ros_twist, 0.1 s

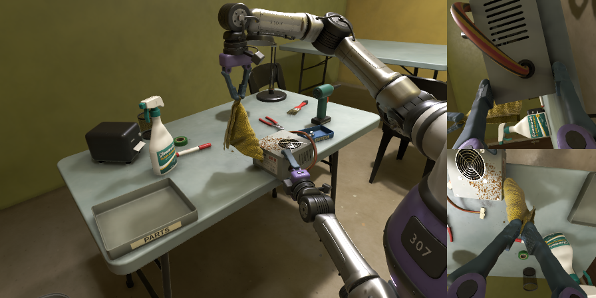R 483 -428 276, 0 0 -100, 93 38 0, 2. L 347 -368 43, 9 -100 -1, 0 1 -100, 89. Camera 582 389 548, -5 -88 -48, -99 9 -7

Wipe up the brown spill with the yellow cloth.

right_twist: {linear: {x: 0.000, y: 0.000, z: 0.000}, angular: {x: 0.00, y: 0.00, z: 0.00}}
right_gripper: {position: 0.000}
left_twist: {linear: {x: 0.000, y: 0.000, z: 0.000}, angular: {x: 0.00, y: 0.00, z: 0.00}}
left_gripper: {position: 0.080}
